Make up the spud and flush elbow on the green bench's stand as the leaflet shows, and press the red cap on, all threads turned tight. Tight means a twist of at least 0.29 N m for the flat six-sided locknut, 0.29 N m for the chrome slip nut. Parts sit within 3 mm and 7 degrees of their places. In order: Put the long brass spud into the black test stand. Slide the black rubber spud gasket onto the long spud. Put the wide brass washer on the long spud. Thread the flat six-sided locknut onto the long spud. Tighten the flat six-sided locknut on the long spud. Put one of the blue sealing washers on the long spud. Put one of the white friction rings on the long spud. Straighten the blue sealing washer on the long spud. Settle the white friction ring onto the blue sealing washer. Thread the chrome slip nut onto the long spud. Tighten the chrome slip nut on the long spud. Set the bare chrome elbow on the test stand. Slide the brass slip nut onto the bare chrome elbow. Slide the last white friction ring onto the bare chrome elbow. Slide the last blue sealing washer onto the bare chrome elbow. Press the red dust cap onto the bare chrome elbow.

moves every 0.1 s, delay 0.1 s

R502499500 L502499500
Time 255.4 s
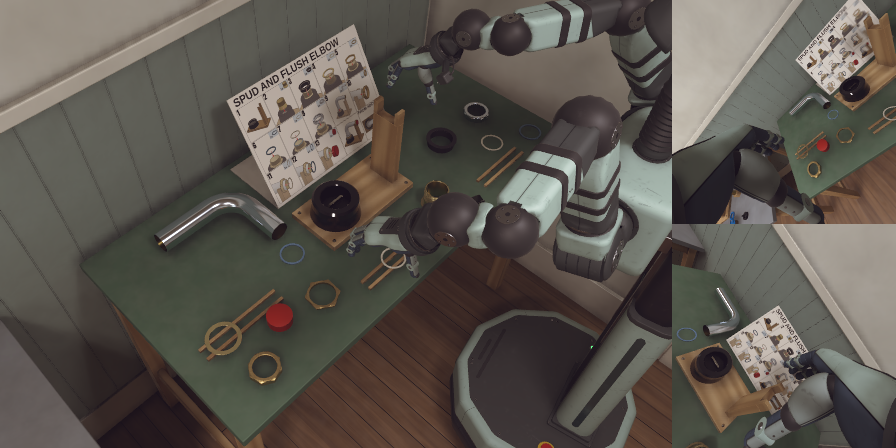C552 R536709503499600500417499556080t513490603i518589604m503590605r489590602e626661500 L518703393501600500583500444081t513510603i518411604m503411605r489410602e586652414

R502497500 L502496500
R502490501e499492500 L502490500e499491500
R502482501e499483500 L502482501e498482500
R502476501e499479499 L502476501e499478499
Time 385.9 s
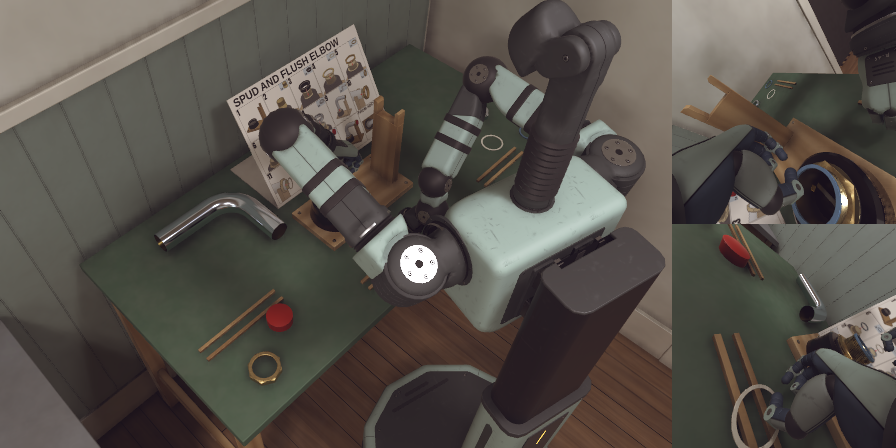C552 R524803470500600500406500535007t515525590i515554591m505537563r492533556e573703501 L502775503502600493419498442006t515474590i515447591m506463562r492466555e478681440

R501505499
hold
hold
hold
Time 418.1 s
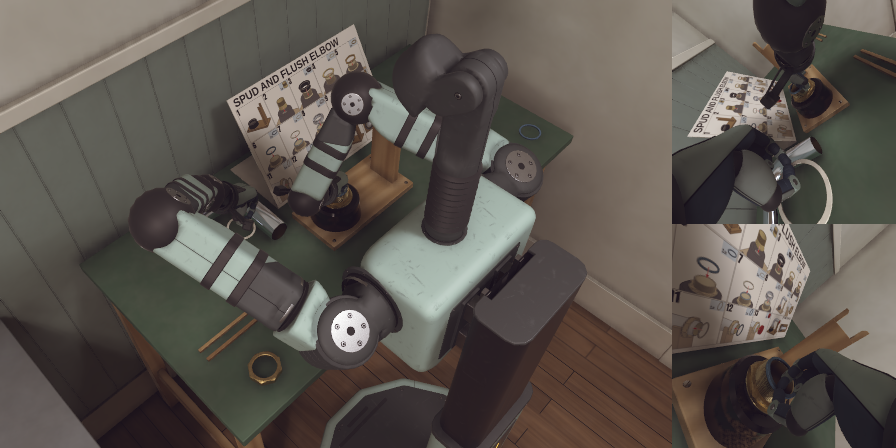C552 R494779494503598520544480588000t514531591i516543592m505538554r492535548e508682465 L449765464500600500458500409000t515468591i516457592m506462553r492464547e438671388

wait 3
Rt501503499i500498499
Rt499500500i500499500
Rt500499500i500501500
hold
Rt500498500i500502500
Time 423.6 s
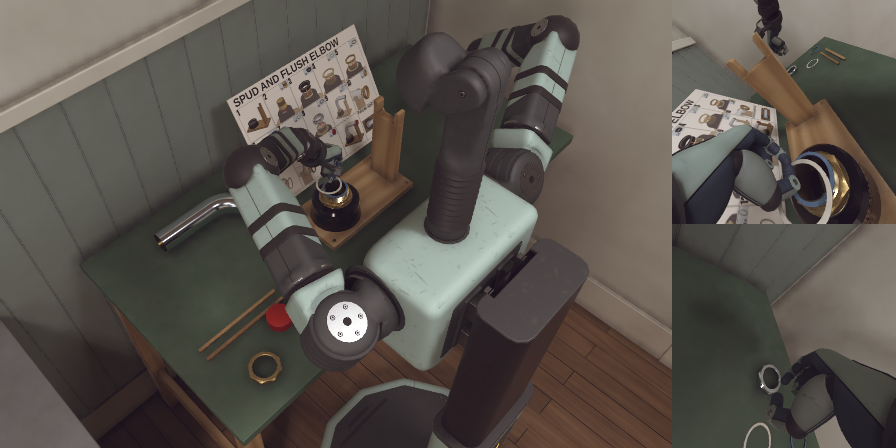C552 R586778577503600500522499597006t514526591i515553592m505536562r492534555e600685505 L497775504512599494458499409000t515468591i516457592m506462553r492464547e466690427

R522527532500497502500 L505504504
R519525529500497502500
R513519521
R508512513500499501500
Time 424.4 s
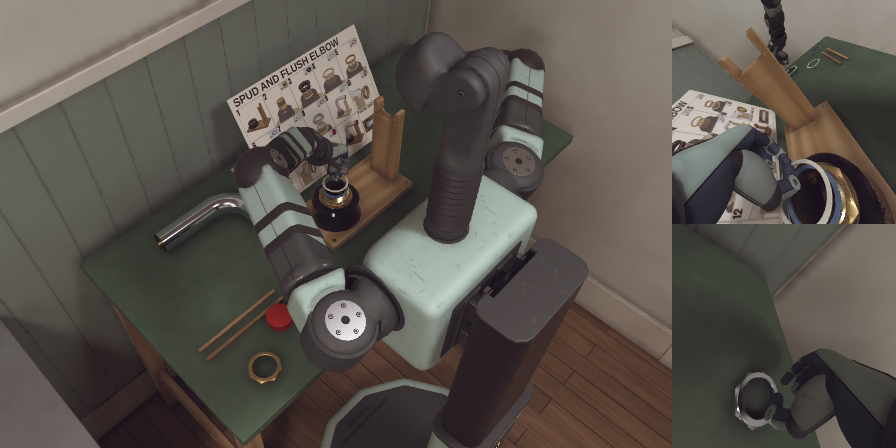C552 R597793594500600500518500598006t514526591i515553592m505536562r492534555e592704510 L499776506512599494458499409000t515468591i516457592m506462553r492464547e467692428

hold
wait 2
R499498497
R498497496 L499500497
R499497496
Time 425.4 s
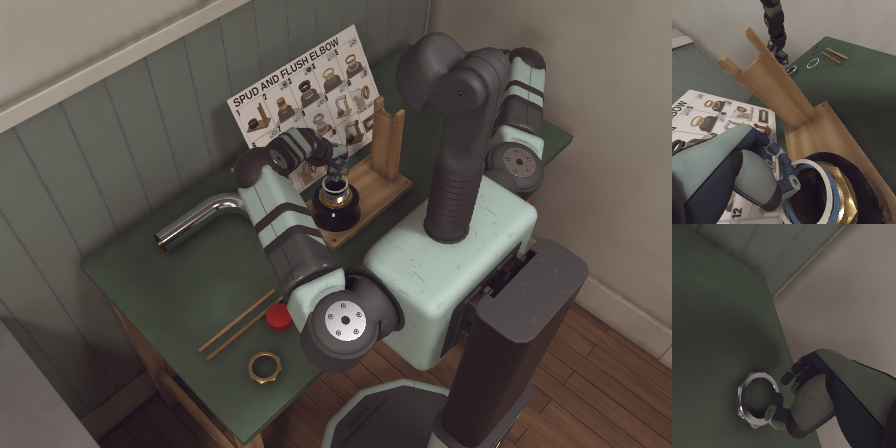C552 R596793593500600500518500598006t514526591i515553592m505536562r492534555e593703510 L499776506512599494458499409000t515468591i516457592m506462553r492464547e467692428

L501508500
L501508500
L501505499
hold
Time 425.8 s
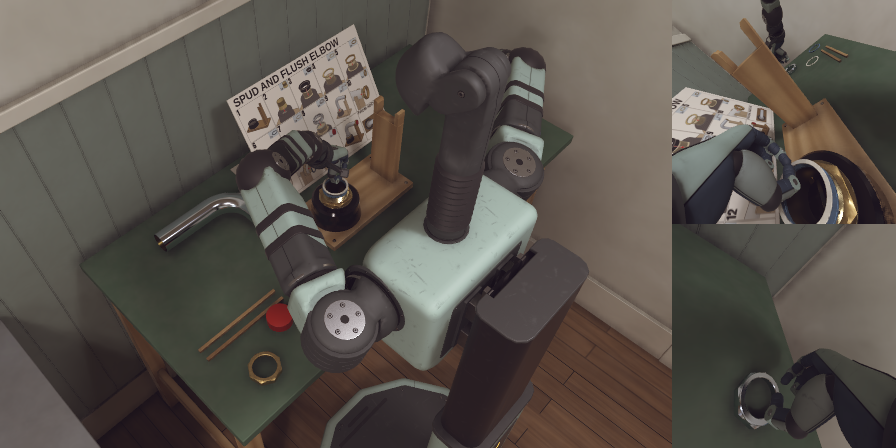C552 R596793593500600500518500598006t514526591i515553592m505536562r492534555e593703510 L499779507512599494458499409000t515468591i516457592m506462553r492464547e468694429

L500500498
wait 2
Lt502486491i503512492
Lt501495497i501504497
Lt500501500i500499500
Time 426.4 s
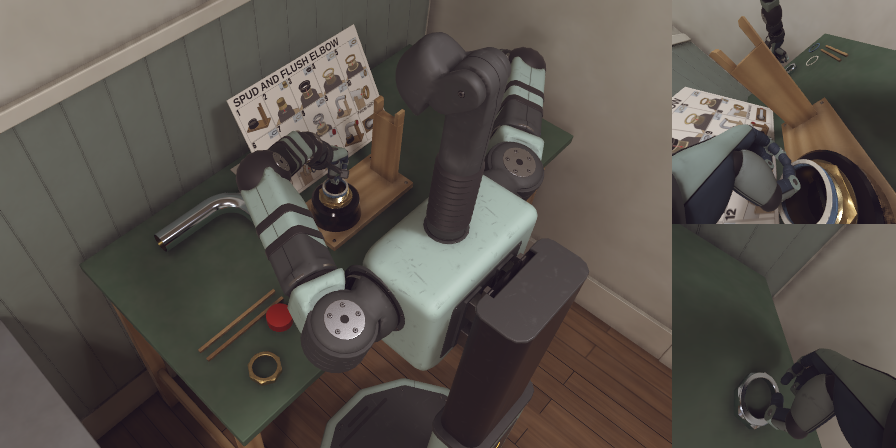C552 R596793593500600500518500598006t514526591i515553592m505536562r492534555e593703510 L499780507512599494458499409000t515468591i516457592m506462553r492464547e468695429

hold
Lt500502500
Li500499500
Lt500504500i499494500m500501503r500501503
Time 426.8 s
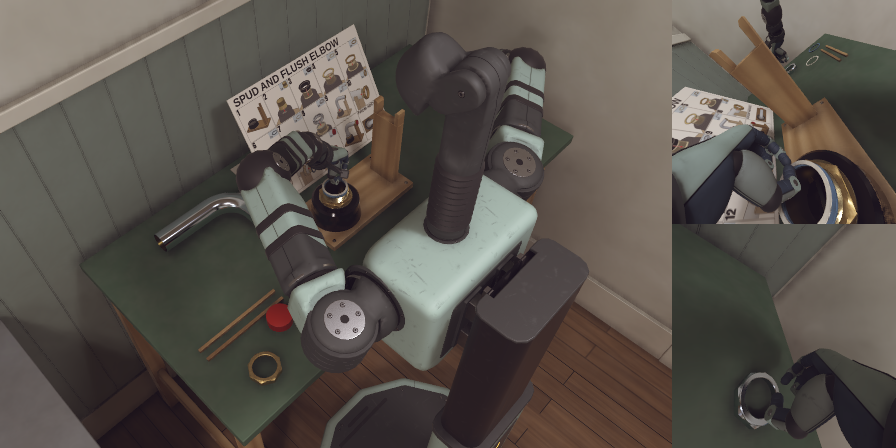C552 R596793593500600500518500598006t514526591i515553592m505536562r492534555e593703510 L499780507512599494458499409000t515470591i516456592m506462553r492464547e468695429

Lt500507501i499491500m500501506r500501504
Lt500505500m500501506r500501504
Lt500502500m500500505r500501505
Lt500499499m499500504
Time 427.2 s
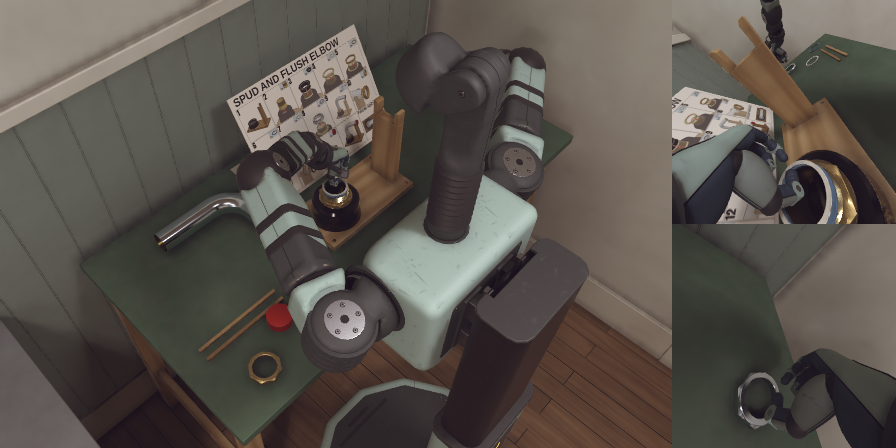C552 R596793593500600500518500598006t514526591i515553592m505536562r492534555e593703510 L499780507512599494458499409007t515475591i515448592m506464559r492465552e468695429

L500494498r500501504
L500488498
L500484498m500500501
L501484498
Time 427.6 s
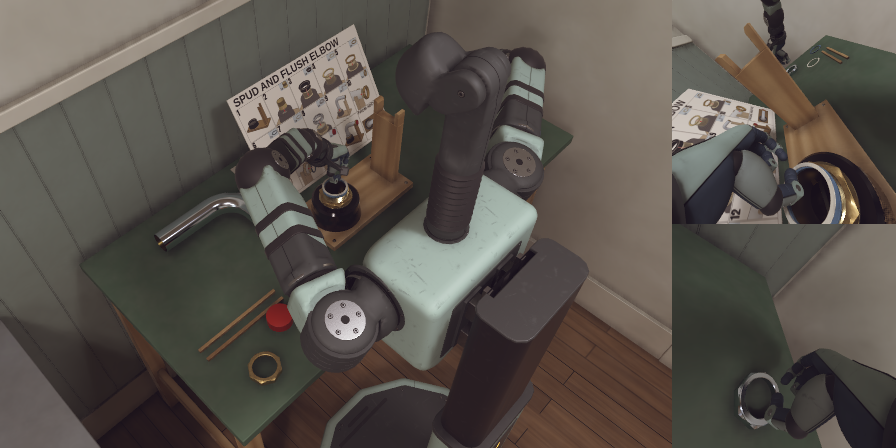C552 R596793593500600500518500598006t514526591i515553592m505536562r492534555e593703510 L499777507512599494458499409006t514474590i515447592m505464562r492466555e468693428

L500490499
Le498505500
hold
L500499498
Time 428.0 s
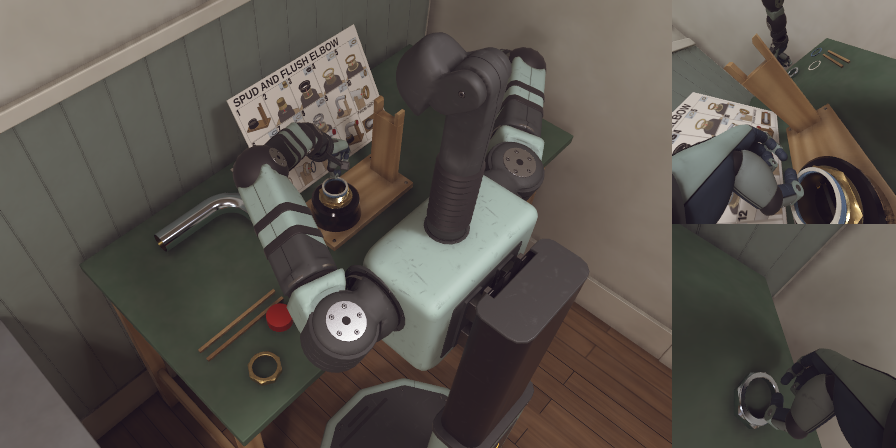C552 R596793593500600500518500598006t514526591i515553592m505536562r492534555e593703510 L499774507512599494458499409006t514474590i515447592m505464562r492466556e467691427

hold
hold
hold
L499496497500497501500
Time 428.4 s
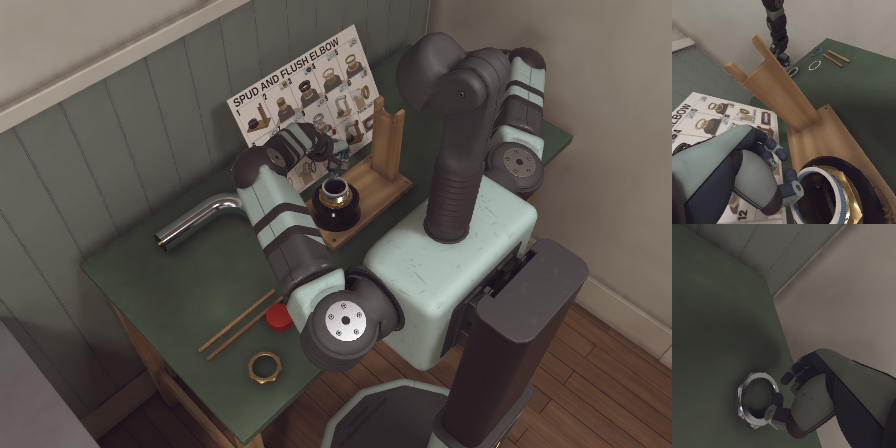C552 R596793593500600500518500598006t514526591i515553592m505536562r492534555e593703510 L499773507512599494458499409006t514474590i515447592m505464562r492466556e467691427

L498493494501492502500
L498494490501484504500
L497497487501476506500
L497499486501474506500
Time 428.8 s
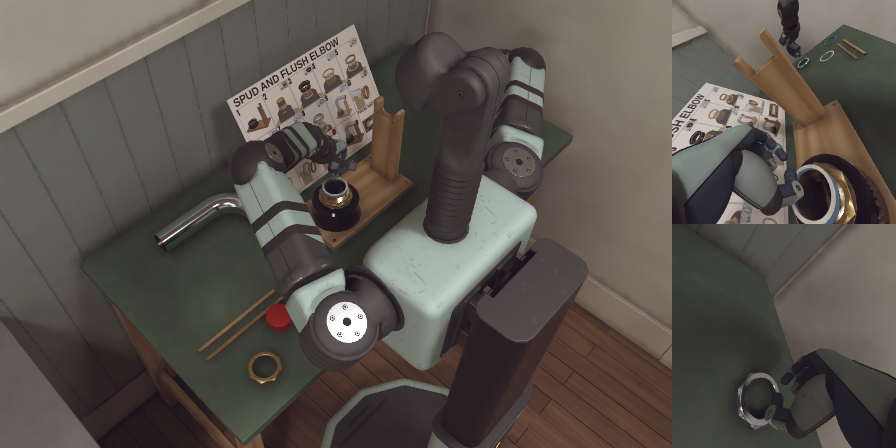C552 R596793593500600500518500598006t514526591i515553592m505536562r492534555e593703510 L498772504507600497480499402006t514474590i515447592m505464562r492466556e467684426

L497499486502476506500
L498499489501481505500e509497503
L499499493500487503500e504504503
L499499496500493502500e502505503
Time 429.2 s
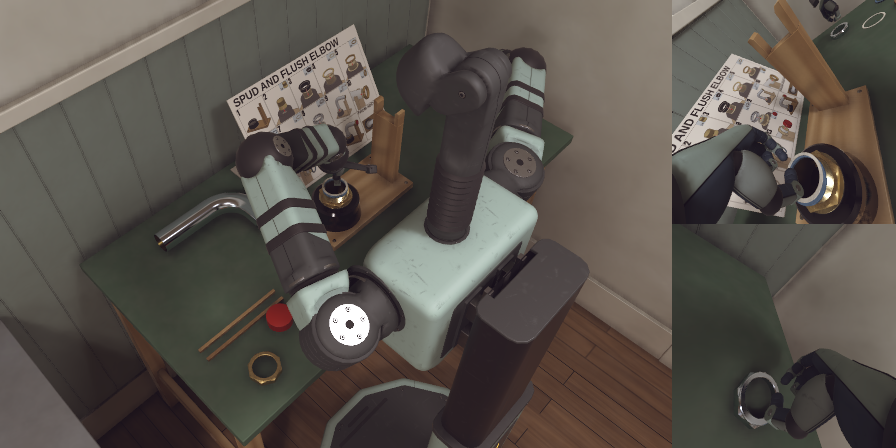C552 R597793593500600500518500598006t514526591i515553592m505536562r492534555e593703510 L497771500501600500509500400006t514474590i515447592m505464562r492466556e469682426

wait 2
L500500498
hold
Lt500502503i499496504m500500503r500500501
Lt500512511i498485511m499498516r500501511
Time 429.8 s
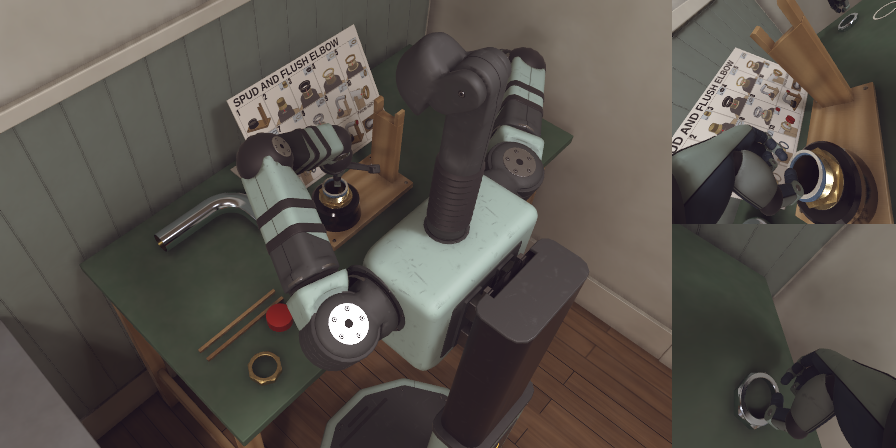C552 R596793593500600500518500598006t514526591i515553592m505536562r492534555e592703510 L496771499500600500511500401006t514474590i515447592m505464562r492466556e469682426

Lt501525514i499473512m498481535r498490534
Lt499530510i501472507m499454538r497463544
Lt499523503i502481501m499455525r497449534
Lt498513499i503493500m500469508r499458513
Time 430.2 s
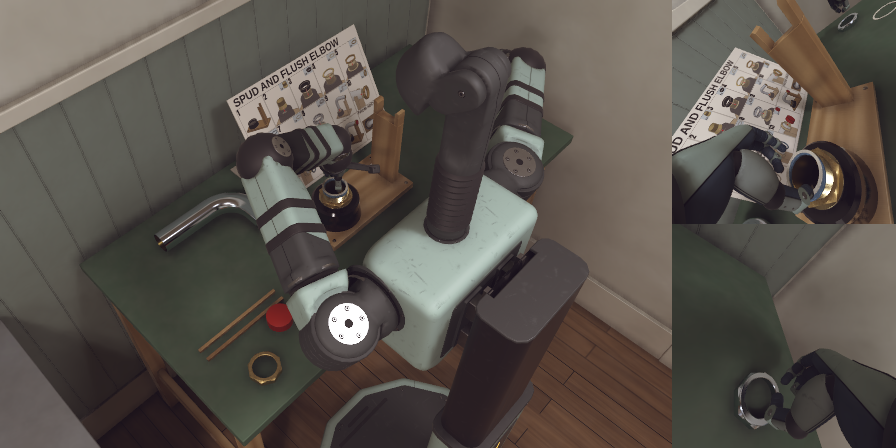C552 R596793593500600500518500598006t514526591i515553592m505536562r492534555e592703510 L496771499500600500511500401051t515497605i514420605m504447598r490457590e469682426

Lt499506498i503496499m500483500r501476500
Lr501488498
hold
hold
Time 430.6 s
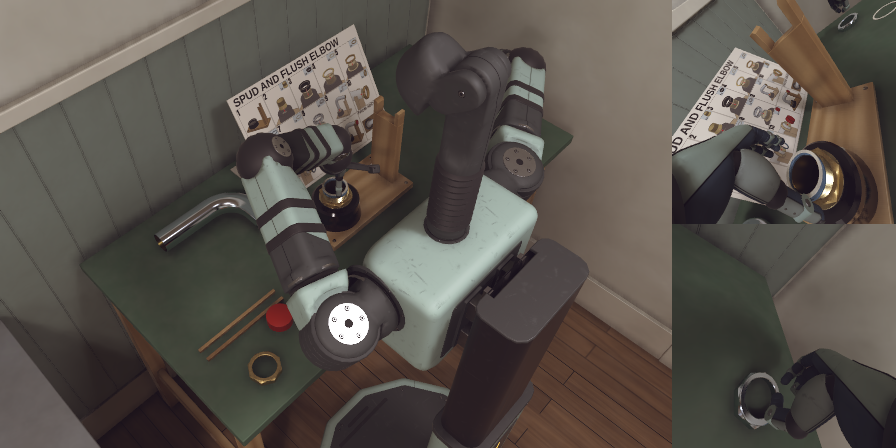C552 R596793593500600500518500598006t514526591i515553592m505536562r492534555e592703510 L496771500500600500511500401081t513510603i517412605m503412606r490413603e469682426

hold
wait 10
L501506499t500493502i500503501m500503500r500503500
L502513499i500505501m500505500r500505500
L501514499i500505501
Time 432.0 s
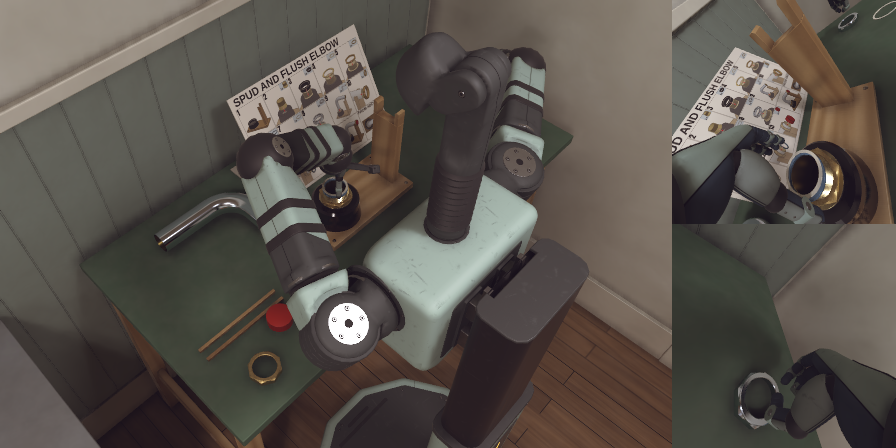C552 R596793593500600500518500598006t514526591i515553592m505536562r492534555e592703510 L497772500500600500511500401081t513509603i517413605m503411605r490410602e470683427

L500511499i500502500m500505500r500504500
L500506498i500499499r500503500
hold
Li500497498
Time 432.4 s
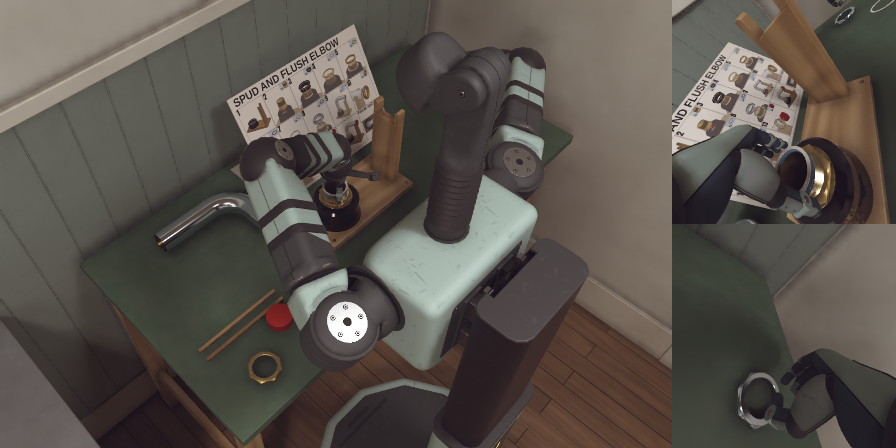C552 R596793593500600500518500598006t514526591i515553592m505536562r492534555e592703510 L497778500500600500511500401072t513504605i517421607m503417605r490417602e470687428

L500499499500500499500i501496498
Lt500498500i501493498
Lt500490501i500497499m500503500
Lt499500500i500495499m500501500
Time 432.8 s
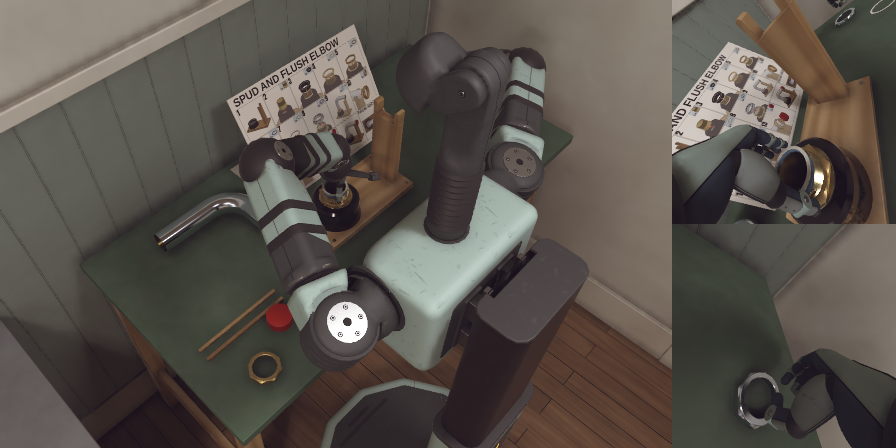C552 R596793593500600500518500598006t514526591i515553592m505536562r492534555e592703510 L497778500501600500511499401069t513501605i518420607m503418605r490417602e470687428

Li500498499
Lt500505499m500499500
Li500500499m500499500
L500500498t500502500i500496499m500499500
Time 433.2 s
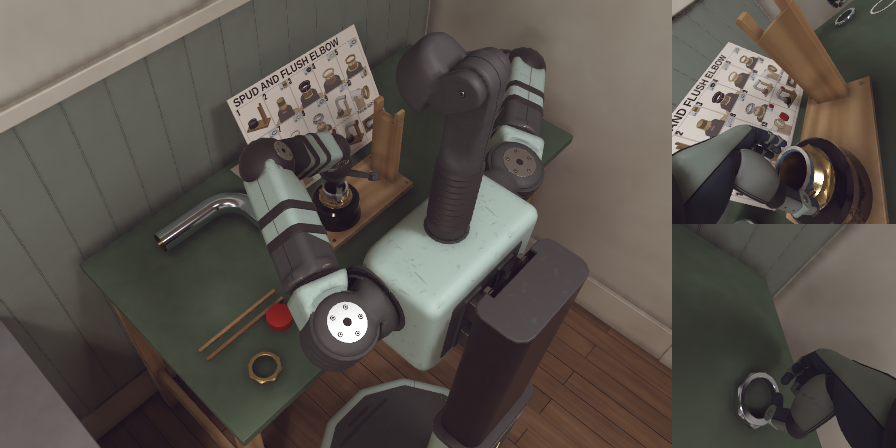C552 R596793593500600500518500598006t514526591i515553592m505536562r492534555e592703510 L497778500501600500511500401072t513503605i517418606m503418605r490417602e470687428

Lt500501500i500500499
hold
L500500498t500499500i500502500
hold
Lt500501500i500502500
Lt500497500i500505500m500504500r500504500
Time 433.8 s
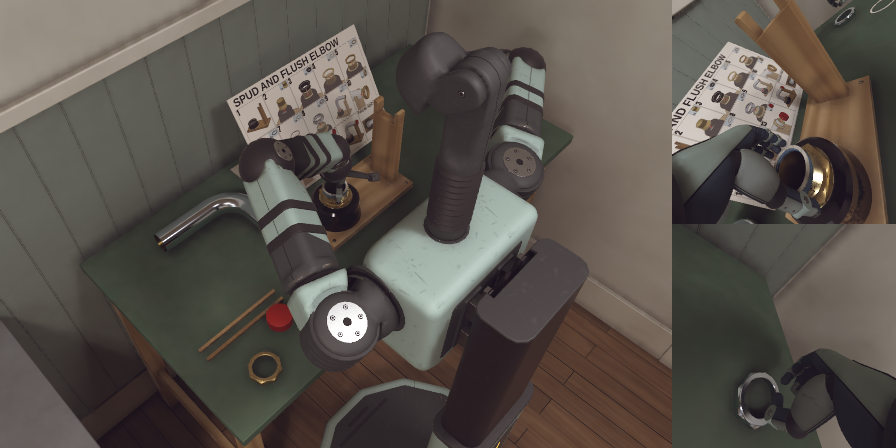C552 R596793593500600500518500598006t514526591i515553592m505536562r492534555e592703510 L497778500500600500511500401073t512504605i517419605m503418605r490417602e470687428

Lt500493500i500505500m500505500r500507500
Lt500491500i500505500m500505500r500505500
Lt500497500i500505500m500505500r500505500
Lt500497500m500505500r500504500
Lt500499500m500501500
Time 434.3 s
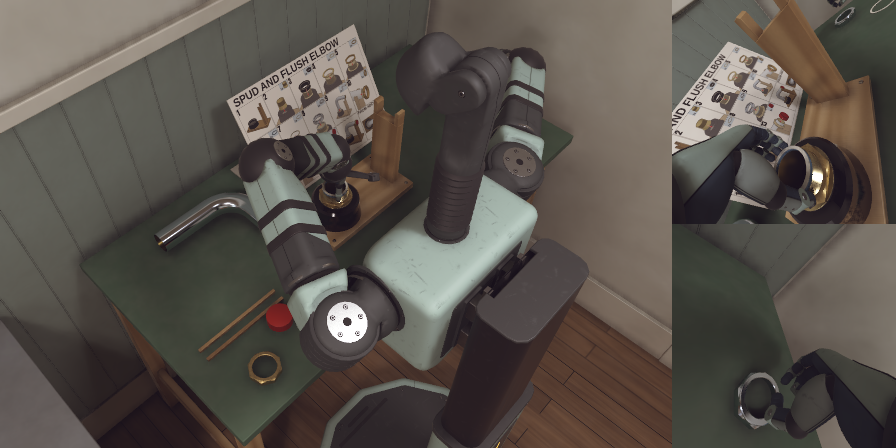C552 R596793593500600500518500598006t514526591i515553592m505536562r492534555e592703510 L497778500501600500511500401059t513497605i517426605m503425605r490424602e470687428

Lt500498500r500505500
Lt500498500i500501500r500505500
hold
Li500502500
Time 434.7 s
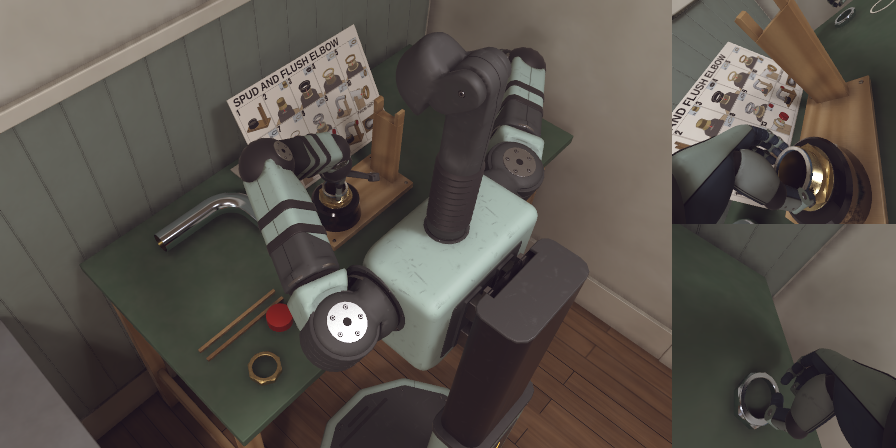C552 R596793593500600500518500598006t514526591i515553592m505536562r492534555e592703510 L497778500501600500511500401057t513496605i517427605m503425605r490430602e470687428

Lm500501500
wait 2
Lt500499500i500501500
Lt500499500i500499500m500499500r500499500
Lt500501500
Li500499500m500498500r500498500
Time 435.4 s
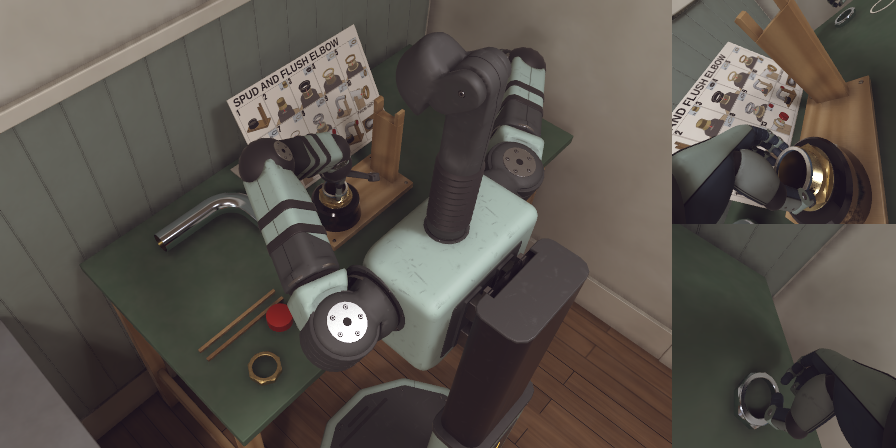C552 R596793593500600500518500598006t514526591i515553592m505536562r492534555e592703510 L497778500501600500511500401057t513496605i517427605m503425605r490431602e470687428

Lt500502500i500499500m500498500
Lt500503500i500498500m500497500r500497500
Lt500506500i500493500m500494500r500493500
Lt500507500i500491500m500494500r500489500
Lm500495500r500490500
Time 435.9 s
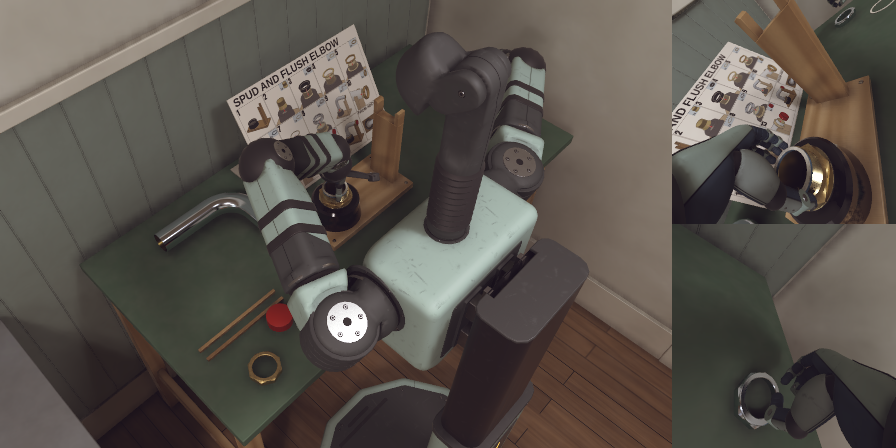C552 R596793593500600500518500598006t514526591i515553592m505536562r492534555e592703510 L497778500501600500511500401065t513500605i518423605m503421605r490426602e470687428

hold
hold
hold
L500495499
L500489498
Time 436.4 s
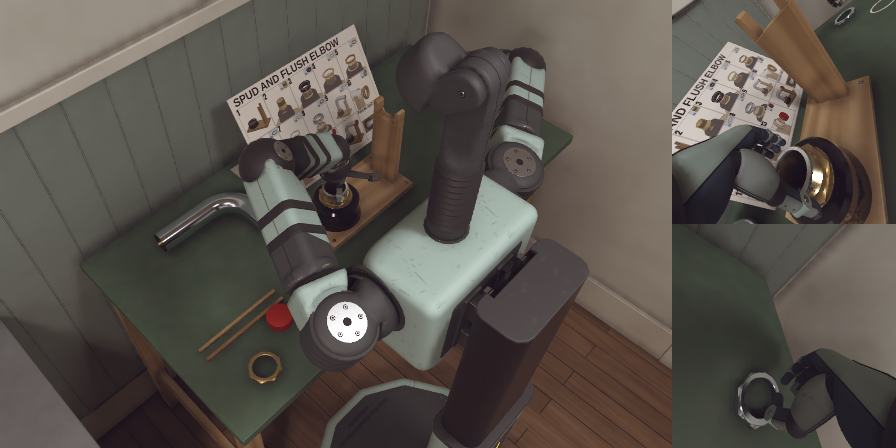C552 R596793593500600500518500598006t514526591i515553592m505536562r492534555e592703510 L497778500501600500511500401076t513505605i518416605m503416605r490416602e470687428

L500484498
L500483498
L500487499
L500494499
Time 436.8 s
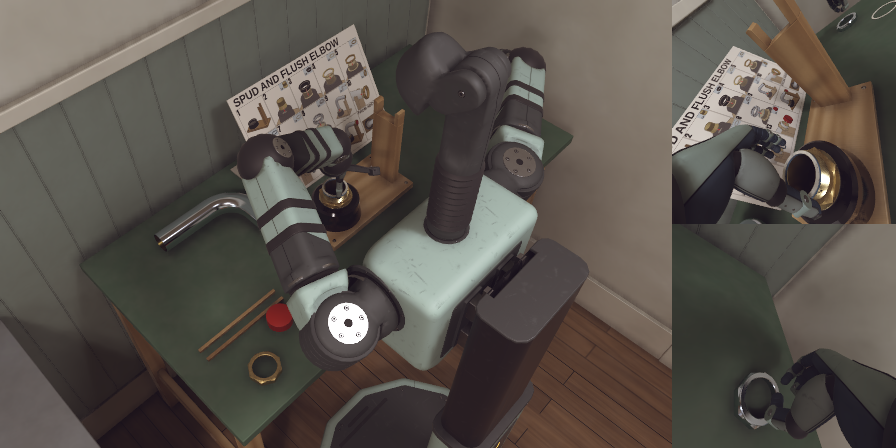C552 R596793593500600500518500598006t514526591i515553592m505536562r492534555e592703510 L497772500501600500511500401076t513505605i518416605m503416605r490416602e470683427

hold
hold
L500499498
hold
hold
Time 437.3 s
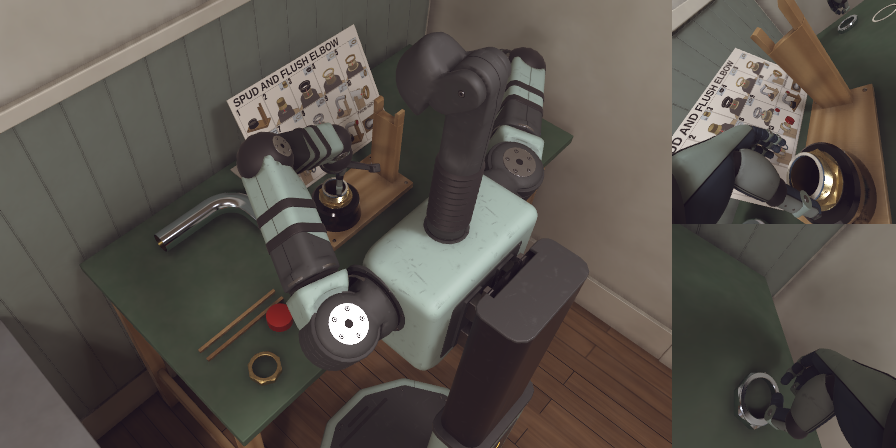C552 R596793593500600500518500598006t514526591i515553592m505536562r492534555e592703510 L497771500501600500511500401076t513505605i518416605m503416605r490416602e470682426

R499498499 L493497494
R497498501500499500500 L486495488
L476492481500499500500
L469490475500498500500
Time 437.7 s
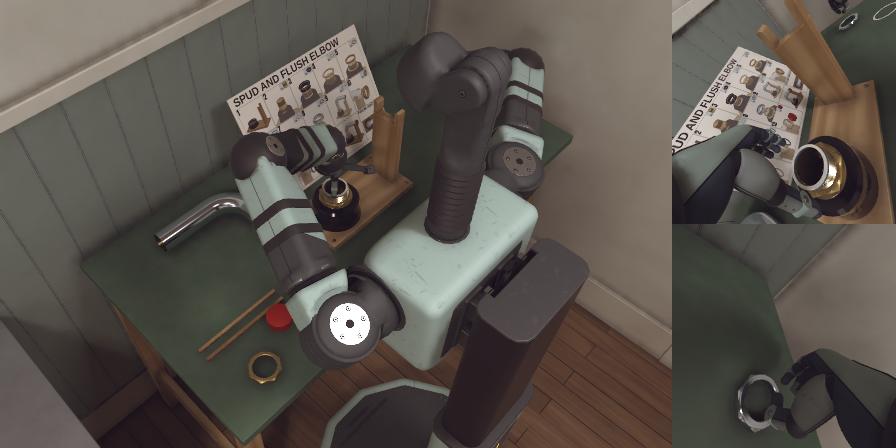C552 R596793594500600499517501599006t514526591i515553592m505536562r492534555e592704510 L491769495500600500512500401076t513505605i518416605m503416605r490416602e465679422

R500498498501500500500 L464490471500498500500e471489475
L462492470500498500500e470491472
L461495469500498501500e471494471
L461497469
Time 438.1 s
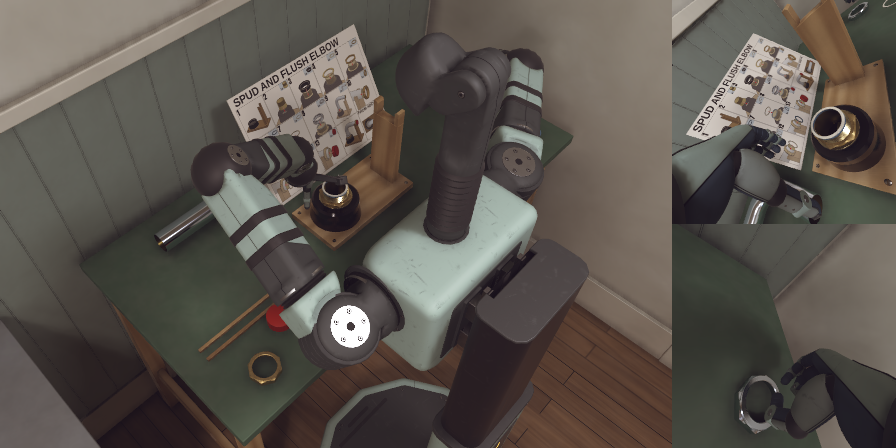C552 R596793594500600500517500599006t514526591i515553592m505536562r492534555e592704510 L475766483500600500515500401076t513505605i518416605m503416605r490416602e451674410

L461498470500498500500
L461498470
L464498471500498500500
L467498474
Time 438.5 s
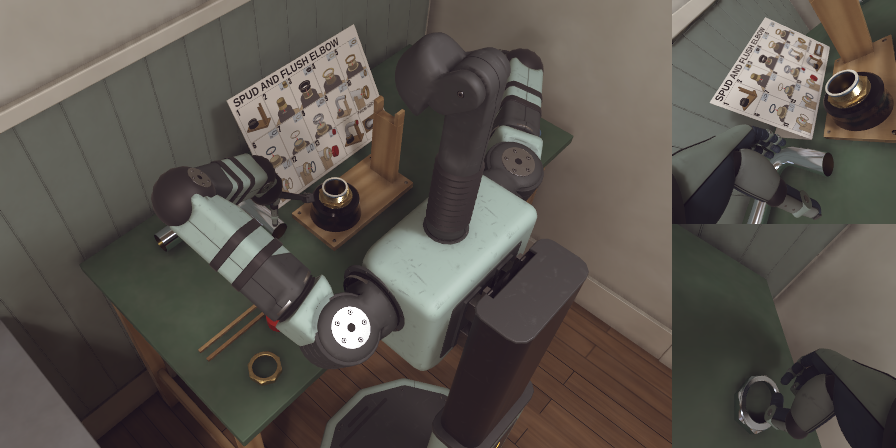C552 R596793594500600500517500599006t514526591i515553592m505536562r492534555e592704510 L458765470500600500517500402076t513505605i518416605m503416605r490416602e441673395

L475499480
L484500487500499500500
L492499493
hold
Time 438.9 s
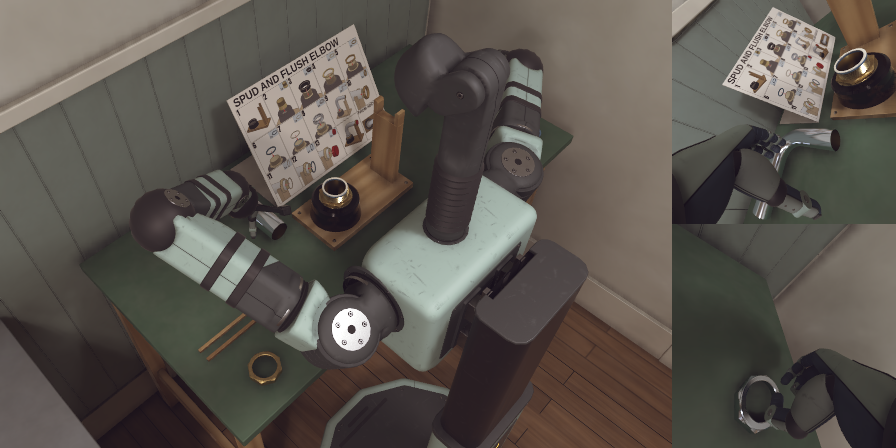C552 R596792594500600500517500599006t514526591i515553592m505536562r492534555e592704510 L451765464500600500518500402076t513505605i518416605m503416605r490416602e438673388

hold
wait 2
Rt501499501i500501502m500500501
Rt501494507i499508508m499501508
Rt500484513i501521513m498512529
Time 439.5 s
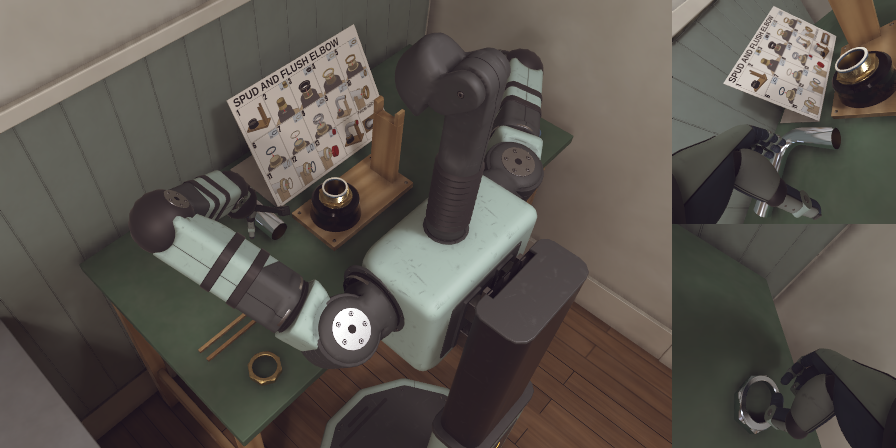C552 R596793594500600500517500599007t514526591i515554592m505536562r492534555e592704510 L450765464500600500519500402076t513505605i518416605m503416605r490416602e438673388

Rt501470512i504530510m499531540
Rt498472506i504526503m500549532
Rt498481500i505514499m501537514
Rt498491498m501523502
